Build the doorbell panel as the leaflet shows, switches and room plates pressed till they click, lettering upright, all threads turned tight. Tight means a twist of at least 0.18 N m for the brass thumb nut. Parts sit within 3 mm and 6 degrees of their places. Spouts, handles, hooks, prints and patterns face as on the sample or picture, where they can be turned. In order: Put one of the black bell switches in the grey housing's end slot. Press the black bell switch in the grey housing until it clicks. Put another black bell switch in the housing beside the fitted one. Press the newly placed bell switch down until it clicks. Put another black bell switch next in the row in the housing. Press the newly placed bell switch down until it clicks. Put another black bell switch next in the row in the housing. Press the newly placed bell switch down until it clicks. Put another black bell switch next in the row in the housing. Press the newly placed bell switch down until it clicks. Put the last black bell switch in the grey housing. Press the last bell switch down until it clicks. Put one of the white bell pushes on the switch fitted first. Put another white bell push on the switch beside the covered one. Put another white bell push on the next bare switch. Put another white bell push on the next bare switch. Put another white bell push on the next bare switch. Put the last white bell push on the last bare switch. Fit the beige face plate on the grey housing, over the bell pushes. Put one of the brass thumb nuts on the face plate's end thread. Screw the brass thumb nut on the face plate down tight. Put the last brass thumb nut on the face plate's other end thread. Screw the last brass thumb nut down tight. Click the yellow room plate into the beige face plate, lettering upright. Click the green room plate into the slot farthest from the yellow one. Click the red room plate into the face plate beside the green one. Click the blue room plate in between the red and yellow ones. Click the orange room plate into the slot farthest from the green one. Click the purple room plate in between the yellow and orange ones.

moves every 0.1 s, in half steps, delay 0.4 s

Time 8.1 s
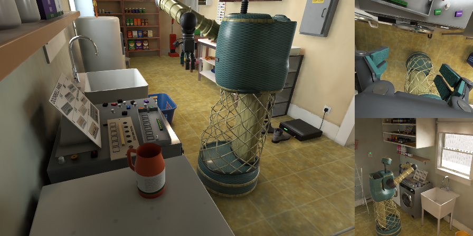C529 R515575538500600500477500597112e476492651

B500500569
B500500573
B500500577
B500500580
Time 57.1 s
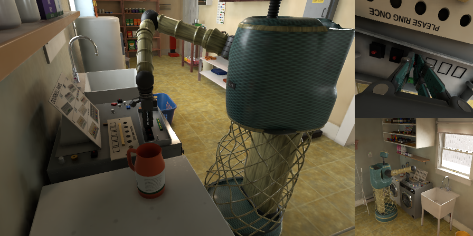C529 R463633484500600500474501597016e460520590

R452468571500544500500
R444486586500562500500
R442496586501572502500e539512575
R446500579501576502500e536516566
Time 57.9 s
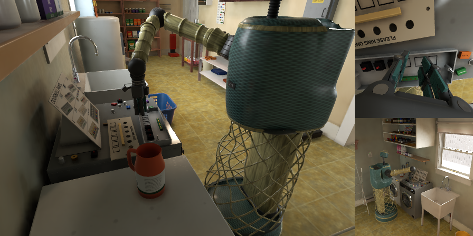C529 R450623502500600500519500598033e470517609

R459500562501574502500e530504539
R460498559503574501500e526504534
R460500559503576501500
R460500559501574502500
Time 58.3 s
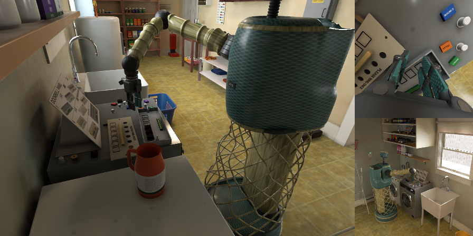C529 R440623517500600500570500572033e477520621

R459498560501574502500
R459498562500576500500
R459500562500574500500
R456500565503574501500
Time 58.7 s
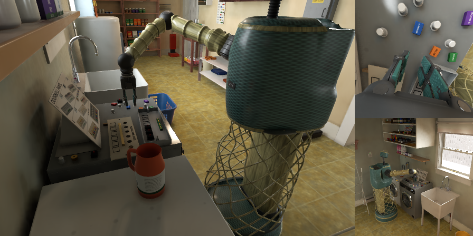C529 R430623532500600500599500516033e484522630

R450498573503576501500
R448498578501574502500e517514520
R448504578501568502500e514518518
R450512578501560502500
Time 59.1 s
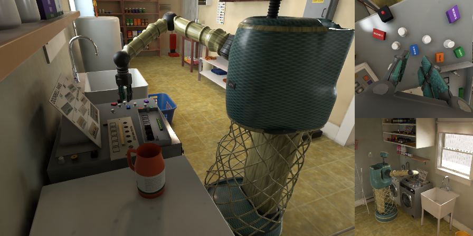C529 R422623544500600499594499466033e488524634

R460520559503544501500
R479530532503526501500
R493530511501512502500
R500520500
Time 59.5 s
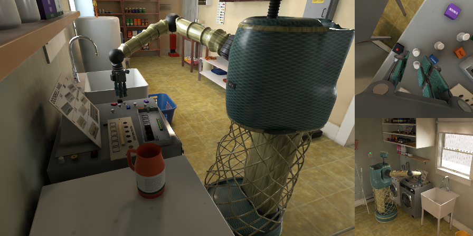C529 R409624563500600499557499418033e492527639

R502508499
hold
R501500497
hold
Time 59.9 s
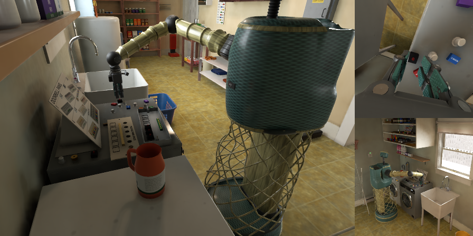C529 R404629569500600500542500409033e491529639

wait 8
R500506500
R500516500
R500522500
R499524498
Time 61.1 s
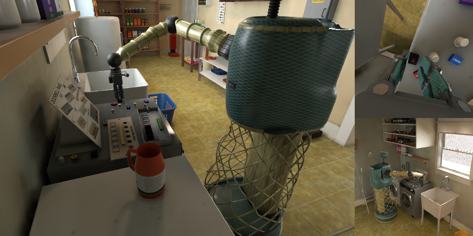C529 R404631569500600500542500409033e491529639

R499518498
R502510499
R502504499
hold
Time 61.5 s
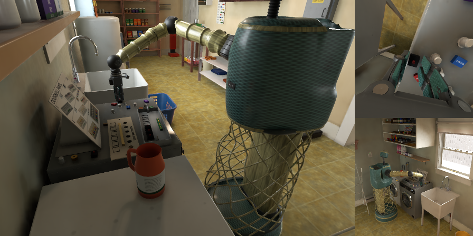C529 R404635570500600500542500409033e490530638

R499498498
hold
hold
hold
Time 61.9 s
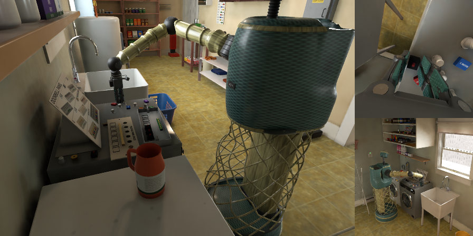C529 R404637570500600500542500409033e490530638

R501498497500502500467
hold
hold
hold
hold
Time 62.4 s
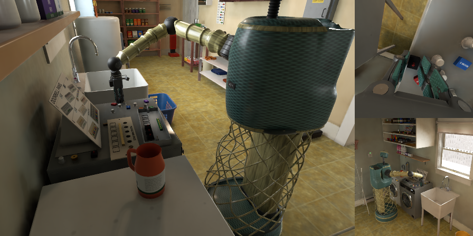C529 R404637570500600500542500409033e490530638

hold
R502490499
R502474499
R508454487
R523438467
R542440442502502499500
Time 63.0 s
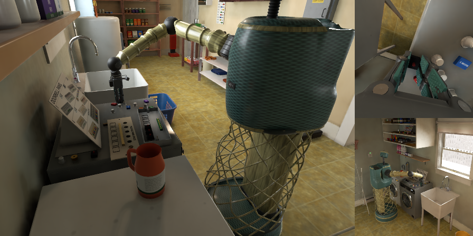C529 R404637569500600500541500409025e489530638

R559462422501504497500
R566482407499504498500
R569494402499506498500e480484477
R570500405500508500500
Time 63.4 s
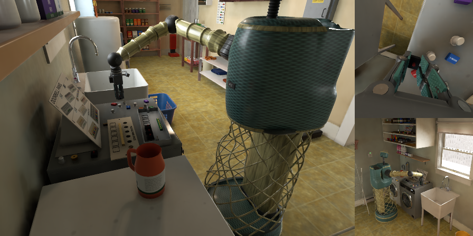C529 R407626565499600500541500409025e492526639

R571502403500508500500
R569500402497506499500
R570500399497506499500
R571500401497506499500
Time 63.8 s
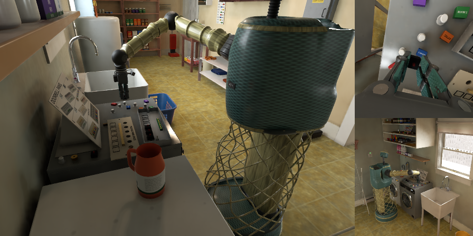C529 R422623545500600501537501407025e488522633

R569500404500506500500e459482440
R571500401500506500500e457482432
R571500401497506499500
R567508409497506499500
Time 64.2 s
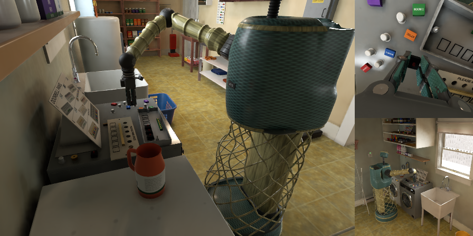C529 R435623527500600500533500405025e482517626

R557522423
R539534447499502498500
R517540475
R503534495
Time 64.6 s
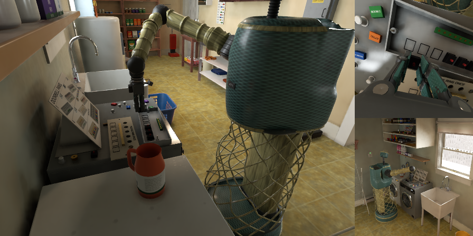C529 R453623503500600500528501404025e471511606

R500520500498500501500
R500510500
hold
hold
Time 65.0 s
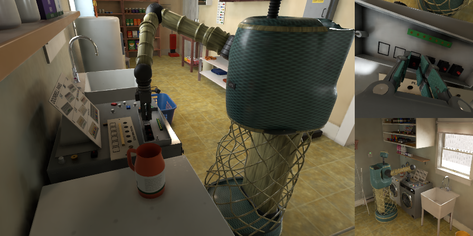C529 R460630494501600501526501404025e465513597

hold
hold
hold
hold
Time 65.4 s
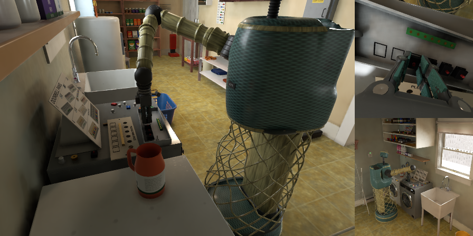C529 R460632494500600500526500404025e465514597

hold
R501506497
R501512497
R499514498
R499512498
R502514499
R502518499
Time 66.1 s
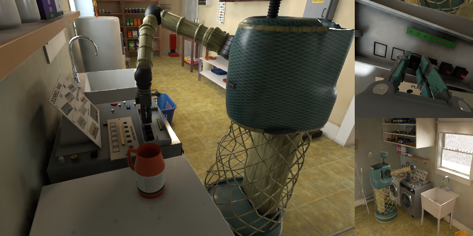C529 R460633494500600500526500404025e465514596

R502528499
R502532499
R502522499
R502512499
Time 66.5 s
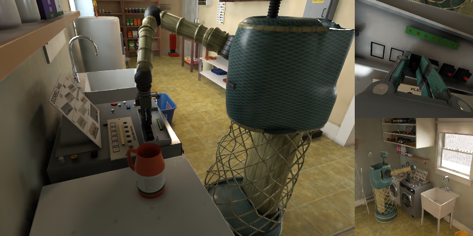C529 R459635494500600500526500403025e464515595

R502508499
hold
R502508499
hold
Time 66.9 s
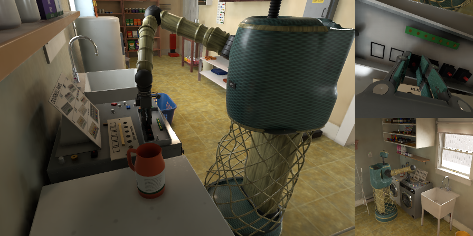C529 R459635494500600500526500403025e464515595

R502508499500500500510
R502506499500500500508
R500500500
R499486498
R502478499
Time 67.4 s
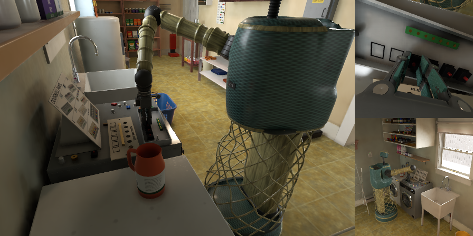C529 R459635494500600500526500403025e464515595

R502480499e506496511
R499486498
hold
hold
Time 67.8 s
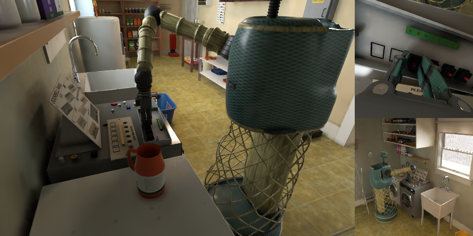C529 R459635494500600500526500403033e464514595

hold
hold
hold
hold
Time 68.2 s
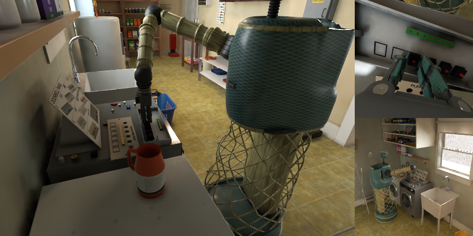C529 R459631494500600500526500403033e465514597

R500500500
hold
hold
R500500500500500500477
R500502500
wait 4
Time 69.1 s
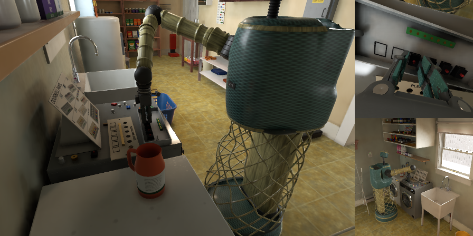C529 R459632494500600500526500403030e465514597

hold
R502504499
R502512499
R500520500
R500524500
R500534500
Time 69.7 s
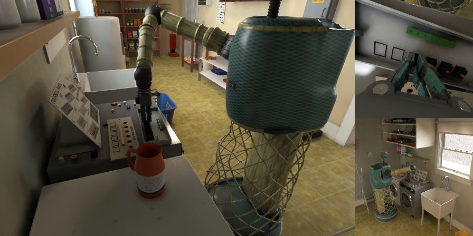C529 R459632494500600500526500403010e465514597

R500540500
R500542500
R500530500
R500512500
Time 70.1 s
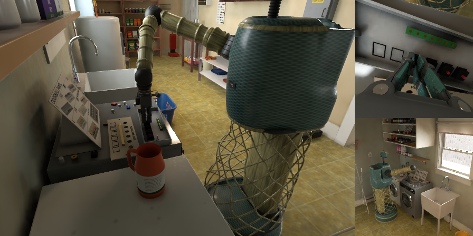C529 R460633494499600500526500403010e464514596

R500502500
hold
hold
R500494500500500500523
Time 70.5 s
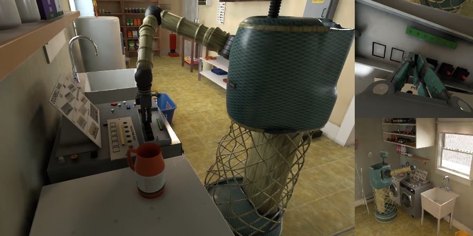C529 R460633494500600500526500403010e464514596

R500486500
R500474500
R498464494500498500500
R483460468503482501500
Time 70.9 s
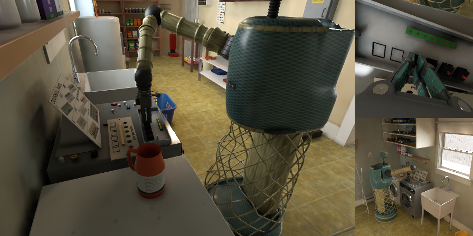C529 R459633494500600500526500404010e464514596

R469464437504460501500e480484439
R467478418508442498500e469496418
R471492419508432498500
R477500423508426498500
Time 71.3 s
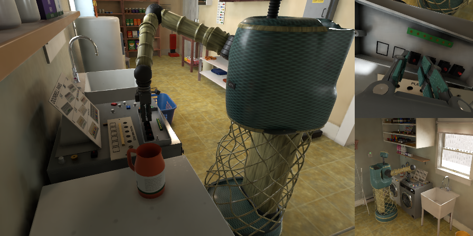C529 R459628494500600500527500404033e466512597

R480500427508426498500
R484500425507426496500
R484500425506424494500
R482502426506424494500
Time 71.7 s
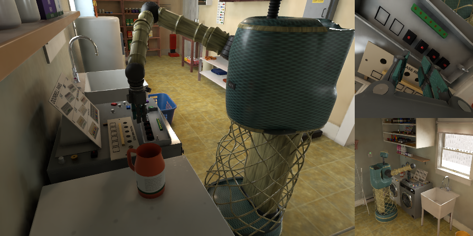C529 R452623478500600505563504422033e460510581

R478500421506426494500e483526421
R475500409508430491500
R468502401508436491500
R456502399503460497500
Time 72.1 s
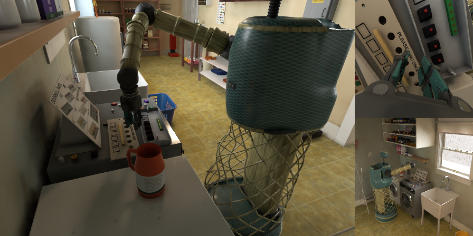C529 R448623462499599510595504468033e455512563

R443500403500486500500
R425500426
R410502451
R406508482
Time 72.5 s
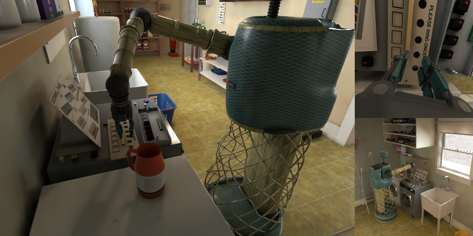C529 R442623443499599516598498520033e452518543

R413514505
R444526514499500503500
R474532511
R491528505
